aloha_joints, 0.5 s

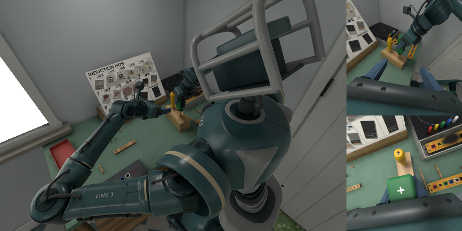R joints 108 52 -103 132 72 -86 98, 417 -197 931, 44 -12 -89, -29 -96 -1, 42. L joints 82 49 -73 125 104 -43 -14, 376 -7 1025, 8 -86 -51, -100 -9 0, 86. Torso joints 316. Base. Camera -60 383 1488, 50 -55 -67, -75 -66 -3
[1.436, 0.856, -1.274, 2.180, 1.820, -0.758, -0.237, 0.79, 1.880, 0.906, -1.804, 2.310, 1.251, -1.499, 1.714, 0.38, 0.316, 0.000, 0.000, 0.000]

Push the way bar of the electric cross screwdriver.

[1.436, 0.856, -1.274, 2.180, 1.819, -0.758, -0.236, 0.79, 2.020, 0.949, -1.680, 2.278, 1.468, -1.517, 1.445, 0.29, 0.316, 0.000, 0.000, 0.000]
